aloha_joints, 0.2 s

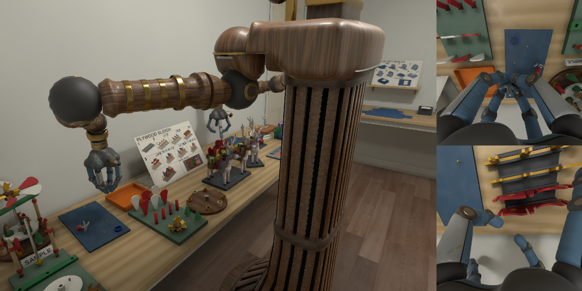R joints 58 78 -97 75 80 -80 -27, 745 -503 124, 0 0 -100, 71 71 0, 40, tips 0 -30 163, 146 0 158, 0 29 163, -144 0 159. L joints 74 94 -111 111 86 -69 -13, 581 464 169, 0 0 -100, -65 76 0, 7, tips 0 12 180, 13 0 179, 0 -14 179, -14 0 179. Torso joints 389. Base. Camera -370 929 711, 58 -74 -35, -79 -61 -2
[1.290, 1.637, -1.929, 1.929, 1.500, -1.210, -0.219, 0.03, 0.000, 0.012, 0.180, 0.013, 0.000, 0.179, 0.000, -0.014, 0.179, -0.014, 0.000, 0.179, 1.019, 1.362, -1.699, 1.309, 1.398, -1.396, -0.466, 0.20, 0.000, -0.030, 0.163, 0.146, 0.000, 0.158, 0.000, 0.029, 0.163, -0.144, 0.000, 0.159, 0.389, 0.000, 0.000, 0.000]

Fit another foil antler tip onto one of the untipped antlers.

[1.278, 1.675, -1.897, 2.040, 1.511, -1.232, -0.095, 0.00, 0.000, 0.006, 0.177, 0.006, 0.000, 0.175, -0.001, -0.005, 0.175, -0.006, 0.001, 0.174, 1.020, 1.365, -1.697, 1.312, 1.399, -1.399, -0.464, 0.20, 0.000, -0.030, 0.163, 0.146, 0.000, 0.158, 0.000, 0.029, 0.163, -0.147, 0.000, 0.158, 0.386, 0.000, 0.000, 0.001]
